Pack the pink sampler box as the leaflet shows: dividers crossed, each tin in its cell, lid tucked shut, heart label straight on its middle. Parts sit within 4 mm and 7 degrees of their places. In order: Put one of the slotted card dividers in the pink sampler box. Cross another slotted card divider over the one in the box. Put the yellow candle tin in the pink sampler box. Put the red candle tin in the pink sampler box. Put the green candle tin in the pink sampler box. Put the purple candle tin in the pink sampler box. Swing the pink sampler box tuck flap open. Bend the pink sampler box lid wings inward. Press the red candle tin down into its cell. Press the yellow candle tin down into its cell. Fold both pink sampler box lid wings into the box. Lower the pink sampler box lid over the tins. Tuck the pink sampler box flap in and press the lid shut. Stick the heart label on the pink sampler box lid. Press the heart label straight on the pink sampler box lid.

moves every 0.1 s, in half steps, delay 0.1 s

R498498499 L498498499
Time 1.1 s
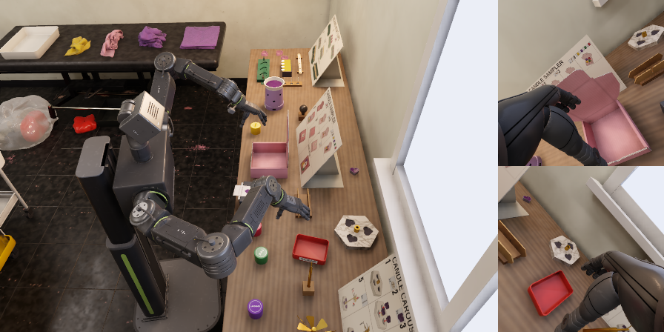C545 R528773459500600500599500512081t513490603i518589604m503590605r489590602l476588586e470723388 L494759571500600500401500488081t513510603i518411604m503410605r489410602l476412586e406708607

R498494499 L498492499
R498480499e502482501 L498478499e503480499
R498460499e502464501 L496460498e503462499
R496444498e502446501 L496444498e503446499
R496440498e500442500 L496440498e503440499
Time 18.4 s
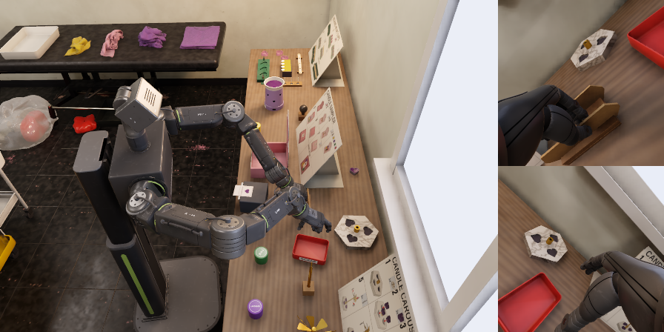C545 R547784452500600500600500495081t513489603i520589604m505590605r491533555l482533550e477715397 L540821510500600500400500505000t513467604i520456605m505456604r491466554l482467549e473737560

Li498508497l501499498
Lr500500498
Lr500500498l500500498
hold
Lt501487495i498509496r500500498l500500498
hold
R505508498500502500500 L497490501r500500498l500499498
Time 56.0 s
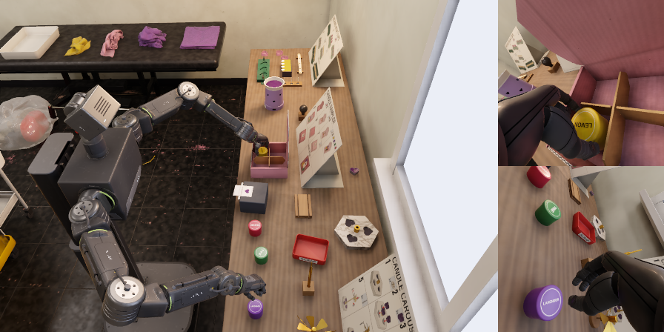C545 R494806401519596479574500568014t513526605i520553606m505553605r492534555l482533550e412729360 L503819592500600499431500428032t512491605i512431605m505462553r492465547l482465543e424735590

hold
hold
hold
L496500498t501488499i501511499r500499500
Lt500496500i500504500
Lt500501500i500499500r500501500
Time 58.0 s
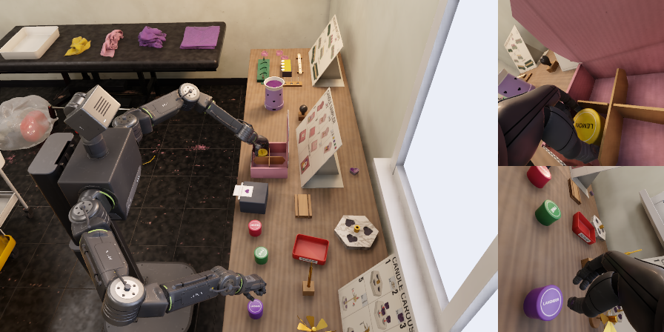C545 R494806401519596479574500568028t512519605i520560606m505560605r492534555l482533550e412729360 L503818592500600499431500428038t512496605i512427605m505464562r492466553l481466548e422733591

Rt500481500i500518500m500518500 L472398478503510499500l501501502
Rt500485500i500514500m500514500e504500500 L473410445504524500500e464464524
L478438411508538501500e483472510
L487462391510546502500e503480497
L493480382511550500500e518488488
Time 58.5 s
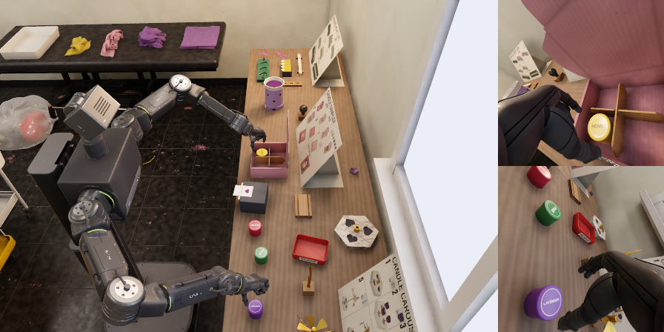C545 R494806401519596479574500568073t512497605i520582606m505582605r492534555l482533550e412729360 L499801583501600502422502437038t512496605i512427605m505464563r492466555l482467550e416727596

L494488378511550500500
L494490378509552499500
L493492380508552501500
L493494380508552501500e537492472
L493496380508550501500e542490467
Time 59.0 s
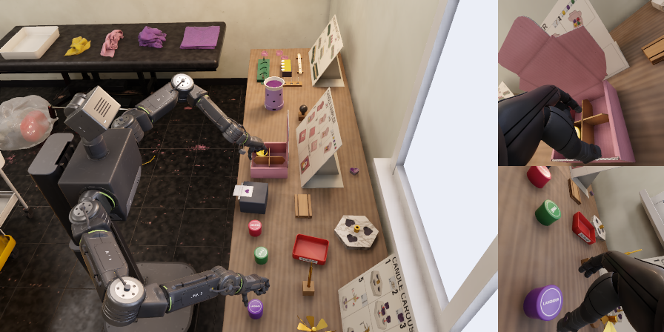C545 R494806401519596479574500568074t512496605i520582606m505582605r492534555l482533550e412729360 L498799559503600509405506469038t512496605i512427605m505464563r492466555l482467550e421725592

L493498380509550499500e547488461
L491500380509550499500
L491502381511552500500
L490506383511552500500
L490508383509552499500
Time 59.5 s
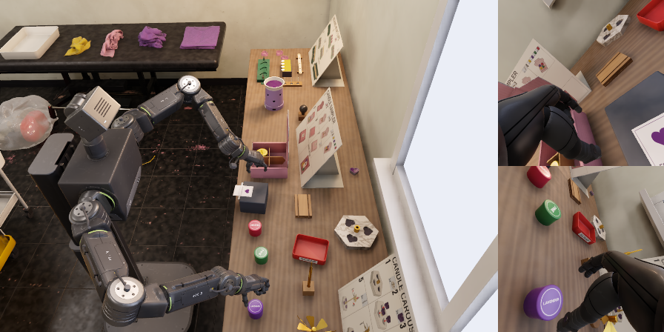C545 R494806401519596479574500568074t512496605i520582606m505582605r492534555l482533550e412729360 L497799535507599515400506504038t512496605i512427605m505464563r492466555l482467550e430724584

L490510383509550499500e550498443
L490512383509550499500e549494438
L490514383509550499500e550496432
L490516383509550499500e546498430
L489518385509550499500
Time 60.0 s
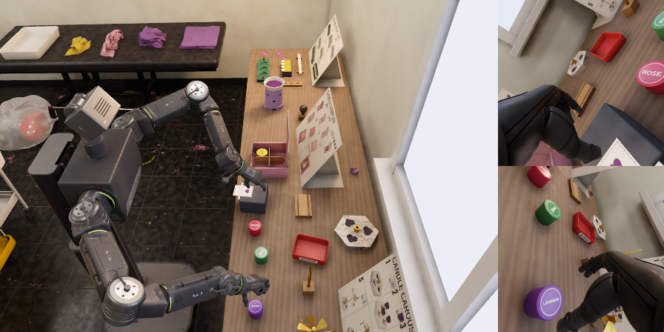C545 R494806400519596479574500568074t512496605i520582606m505582605r492534555l482533550e412729360 L496801511513597519408505539038t512496605i512427605m505464563r492466555l482467550e440723572

L488518387509550499500
L488518389508550501500
L489514400508544501500
L491512418506536500500e526500437
L493508443504526500500e518498451
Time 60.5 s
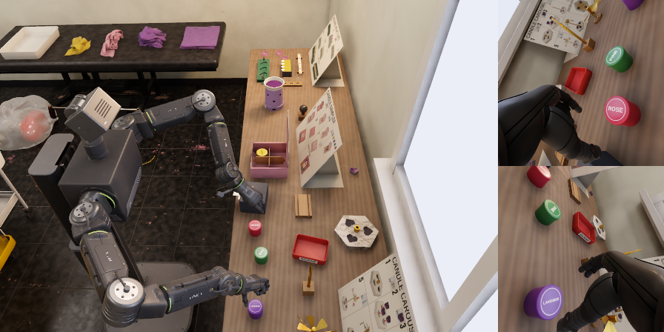C545 R494806400519596479574500568074t512496605i520582606m505582605r492534555l482533550e412730360 L494805489519596520426501568038t512496605i512427605m505464563r492466555l482467550e447724557

Le510496470
hold
hold
hold
hold
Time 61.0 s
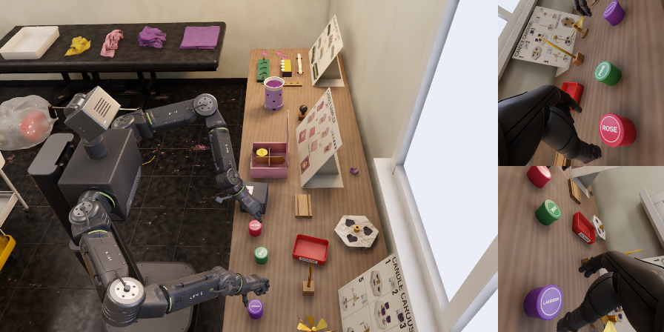C545 R494806400519596479574500568074t512496605i520582606m505582605r492534555l482533550e412729360 L494806483521596519433500574038t512496605i512427605m505464563r492466555l482467550e449723553

hold
hold
R498498504 L498498504
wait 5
Rt500498500i498502500m499490500
Rt500496499i495505499m499468487
Rt500495499i493506498m500457467
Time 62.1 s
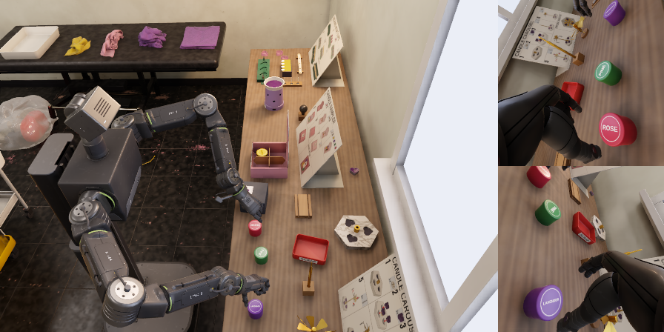C545 R494806401519596479574500568073t512495605i519584606m505577605r492534555l482533550e412729360 L494806484521596519433500574038t512496605i512427605m505464563r492466555l482467550e449723554

Rt501495498m501468461
Rt500497499m501486474
hold
Rt500499500m500499495
hold
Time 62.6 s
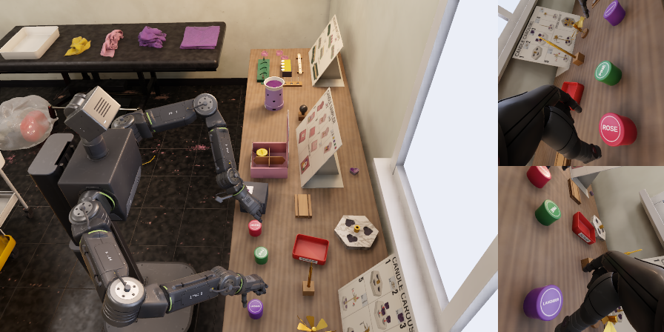C545 R494806401519596479574500568061t512490603i513589604m505537566r492534555l482533550e412729360 L494806484521596519433500574038t512496605i512427605m505464563r492466555l482467550e449723554

hold
R495516496t500506501i500495501 L497518501t500506500i500493500
R493536491t500505501 L499538502t500508500i500491500
R493558486t500505501i500495501 L499560502
R493568486t500504501i500499500m500500499 L499568502
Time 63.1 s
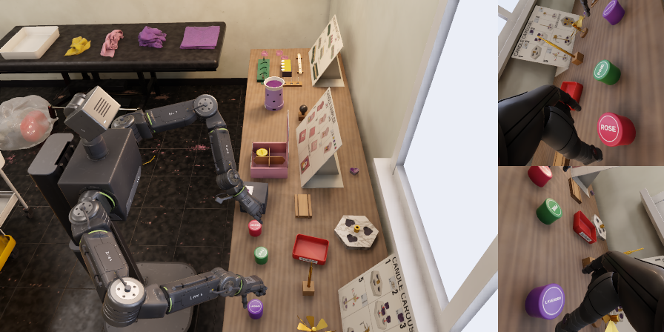C545 R494809400519596479574500568053t513494604i513582606m505537563r492534555l482533550e412731360 L494809484521596519433500574048t512502605i512419606m505464563r492466555l482467550e449727553

R495566491t500509502i500496501m500500498r500500499l500500499 L497566501
R494554498t500502500i500504499m500500499r499500500l500499500 L497556501
R497534503t500506501i500499500r500500499l500500499 L497536503
R497516501t500509501i500493501m500500497r500500498l500500498 L497518503
Rt500514501i500489501l501500498
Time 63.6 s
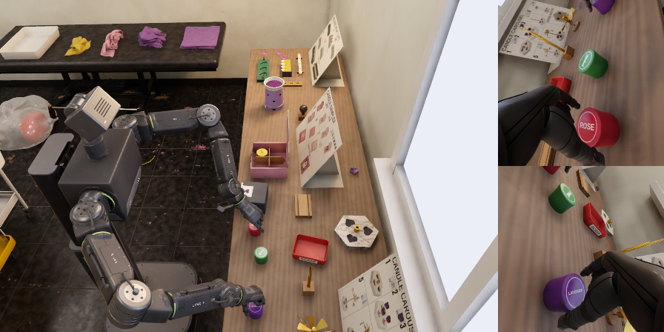C545 R493821398519596479574500568044t513501606i513577607m505537561r492534555l482533549e414736362 L494821484521596519433500574051t512504605i512418605m505464563r492466555l482467550e449736552

Rr500500498l501501498
Ri500496500m500500497r500500498l501501498
Rr500500498
Rt500506500i500498500m500500497r500500498l500500498 Lt500495500i500505500
Ri500499500r500500498l500500498 Lt500489500i500511500
Rt500506500i500500499m500500498r500500498 Lt500489500i500511500
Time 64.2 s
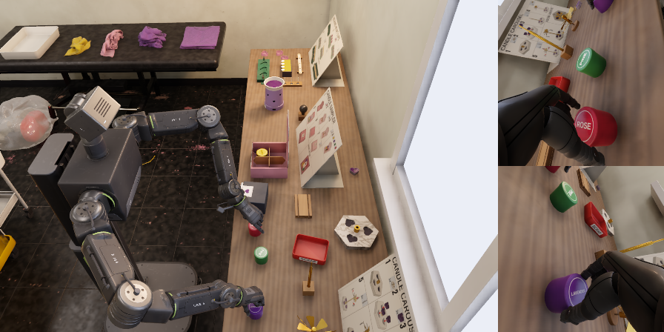C545 R493821398519596479574500568035t513506606i513570608m505537556r492534551l482534546e414737362 L494821484521596519433500574046t512501605i512421606m505464563r492466555l482467550e449736552

Rt501505500m500500498r500500498l500500498 Lt500489500i500510500
Ri500501500r500501498 Lt500494500
Rm500501498l500501499 Lt501498500i501503500m500500499
Rt500505500 Lt501493500i501507500m500500497r500500498l500500498
Ri500498500r499501499 Lt501490499i501510499
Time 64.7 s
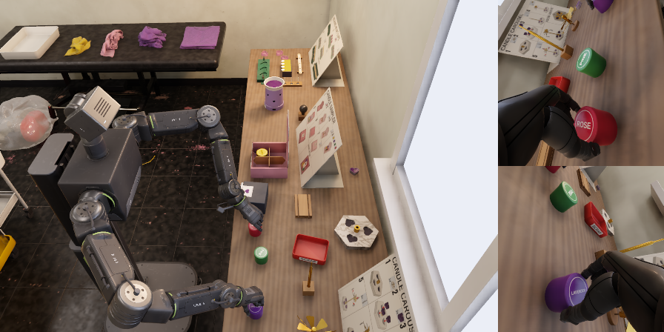C545 R493821398519596479574500568035t513507606i513572608m505537553r492535548l482534543e414737362 L494821484521596519433500574034t512493605i513430606m505463562r492466555l482467550e449736552

Rt499503500l500501499 Lm500500497r500500497l501500498
Lt501487499i501512499m500500497l501499498
Rr500501499 Li501513499r500500498
Lt500487499m500500497r500500498l500500498
Lr500500498l500500498
hold
Lm500500498r500500498l500500498
hold
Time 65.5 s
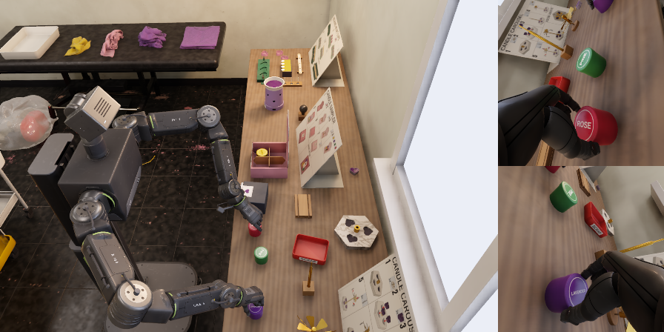C545 R493821398519596479574500568035t513506606i513570608m505538552r491536547l482535542e414737362 L494821484521596519433500574032t512491605i513431605m505463554r492467549l482467544e449736552

hold
Lt501487499m500499498r500499499l500499499
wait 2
Rt500502500i499500500
Rt501500500i500501500 Lr499499499l500499499
Rt500499500
Rt500498500i501502500
Ri500501500
hold
Rt500493500i500506499m500499504r500500501l500499501
Rt500491499i500508498m500500505r500498505l500498504
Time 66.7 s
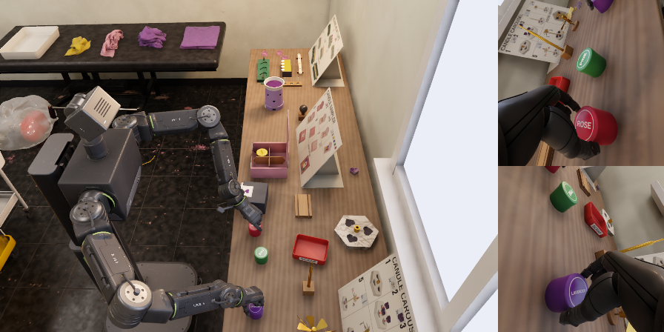C545 R493821398519596479574500568040t513503606i513574608m505538553r492536547l482535543e414737362 L494821484521596519433500574032t513491605i513431605m505462553r491465547l482465543e449736552

Rt500492499i500510498m500500505r500499504l500499503
Rt500495499i500508498m500500505r500498506l501499505
Rm500499504
Ri500504499m500499504r500499504l500500502
Rt500499500l500500501
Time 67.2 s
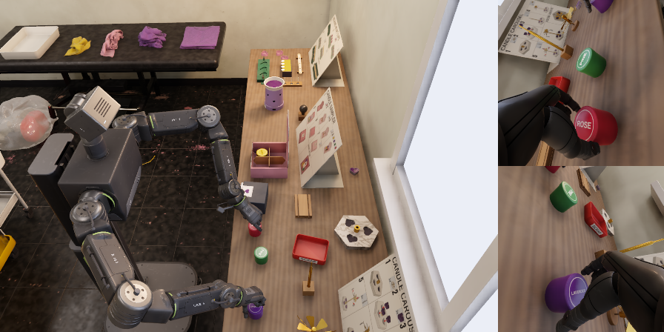C545 R493821398519596479574500568053t513494605i513582606m505537561r492534554l482533548e414737362 L494821484521596519433500574032t513491605i513431605m505462553r491465547l482465543e449736552

Rl500500501
Rt500502500i500499500l500499502
Rt500508500i500493500
Rt500511500i500489500
Rt500510500i500490500
Rt500510500i500489500
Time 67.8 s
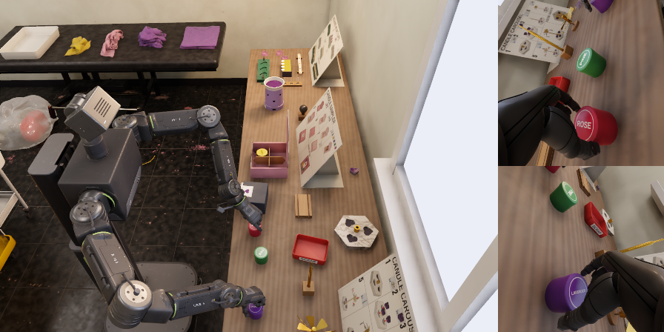C545 R493821398519596479574500568041t513503605i513575606m505536562r492534555l482532550e414737362 L494821484521596519433500574032t513491605i513431605m505462553r491465547l482465543e449736552

Rt500511500i500489500
Rt500501500i500499500
Rt500505500i500496500m500500499r500500499l501501499
Rt501510499i501491499m500500497r500500497l501500498
hold
Rt501512499i501488499m500500497l501500498
Rt500513499i500487499m500500497r500500498l501500498
Ri501487499r500500498
Rm500500497r500500498l500500498
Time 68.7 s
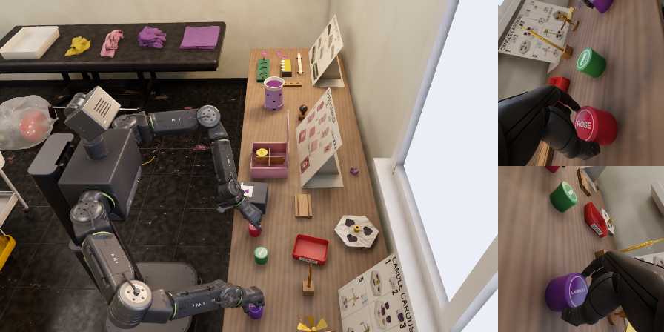C545 R493821398519596479574500568032t513508605i512569605m505536557r492533552l483533547e414737362 L494821484521596519433500574032t513491605i513431606m505462553r491465547l482465543e449736552

hold
Rm500500498r500500498l500500498
Rm500500498r500500498
R497492503 L497488501
R497478503 L497466501e501472503
R497466501m500501499r500501499l500501499 L498442504e502452505
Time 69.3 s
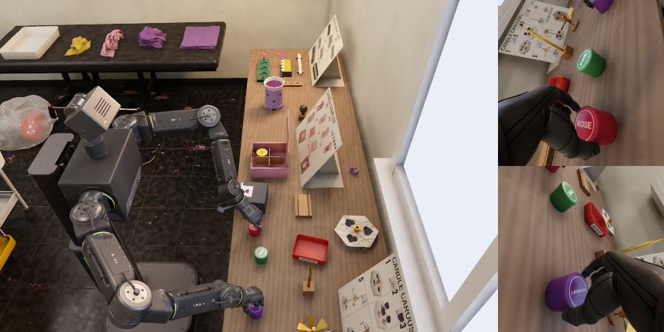C545 R493820398519596479574500568032t513508605i513569606m505537554r492533549l482533544e414736362 L494820484521596519433500574032t513491605i513431606m505462553r491465547l482465542e449735552

R497462501 L499422508e497438512
R497468503 L503408519e492426518
L506396533
R497490503t501513499r499501499l500501499 L511392552e472424551
L514386566500502500500e464436567
